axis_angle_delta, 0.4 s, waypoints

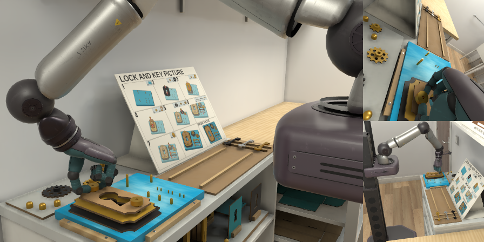R 523 118 45, 0 0 -100, -32 -95 0, 7, tips 16 31 106, 18 61 107, 6 45 63, -10 43 56, -22 41 51. Base. Camera 7 582 346, 53 -82 -22, -84 -55 0

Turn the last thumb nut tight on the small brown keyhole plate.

position: 0.4 0.0 0.1; rotation: 0.04 0.01 -1.00 13.3; gripper: 0.0; thumb: 0.4 1.1 -0.6; index: 0.2 -1.2 -0.6; middle: 0.0 0.0 0.0; ring: 0.0 0.0 0.0; little: 0.0 0.0 0.0
